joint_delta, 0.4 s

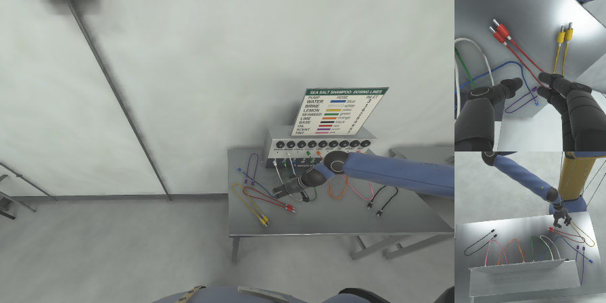R joints 70 71 -95 127 -50 -24 24, 595 -313 1005, 29 25 -92, -38 92 13, 28, tips 0 -26 176, 15 25 178, -15 25 178. Torso joints 927. Base. Camera 138 -10 1748, 73 -1 -68, -1 -100 -1

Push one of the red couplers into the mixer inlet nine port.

R519476493460414557417501t500500500i500500499m500500500 B500500500
